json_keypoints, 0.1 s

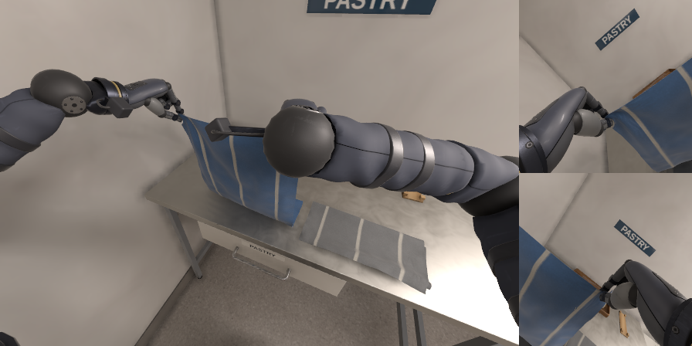R 512 27 1228, 54 -1 -84, 84 -1 54, 0, tips 11 41 125, 17 51 126, 6 45 62, -10 43 56, -22 41 51. L 575 318 1226, 51 -19 -84, -79 29 -54, 0, tips 16 -43 124, 17 -52 126, 6 -45 63, -10 -43 56, -22 -42 51. Base. Head 11 40. Camera 133 17 1447, 75 15 -64, 20 -98 0
{"right": {"points": [447.3, 27.5, 1328.9, 503.1, 26.9, 1222.2, 520.0, 26.7, 1232.9], "thumb": [10.9, 41.1, 124.7], "index": [17.1, 51.1, 125.6], "middle": [6.5, 45.2, 62.4], "ring": [-10.1, 42.6, 56.0], "little": [-21.8, 41.4, 50.8]}, "left": {"points": [514.0, 340.6, 1326.8, 566.8, 321.2, 1220.3, 582.6, 315.4, 1231.1], "thumb": [15.8, -42.7, 124.2], "index": [16.6, -51.5, 125.6], "middle": [6.4, -45.1, 62.5], "ring": [-10.2, -42.9, 56.1], "little": [-21.9, -41.7, 51.1]}, "base": [0.0, 0.0, 0.000], "head": [0.200, 0.699]}

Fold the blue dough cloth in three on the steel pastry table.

{"right": {"points": [438.6, 29.9, 1336.1, 494.1, 29.2, 1229.2, 511.0, 29.0, 1239.8], "thumb": [18.5, 73.4, 108.7], "index": [22.8, 19.3, 108.6], "middle": [6.5, 44.4, 63.0], "ring": [-10.6, 42.1, 56.7], "little": [-21.1, 40.6, 51.6]}, "left": {"points": [505.7, 342.8, 1334.7, 557.8, 323.5, 1227.8, 573.7, 317.5, 1238.5], "thumb": [19.3, -71.2, 109.2], "index": [23.2, -21.7, 109.1], "middle": [6.4, -44.8, 63.2], "ring": [-10.5, -42.9, 55.7], "little": [-21.5, -41.4, 51.3]}, "base": [-0.1, 0.0, 0.000], "head": [0.198, 0.700]}
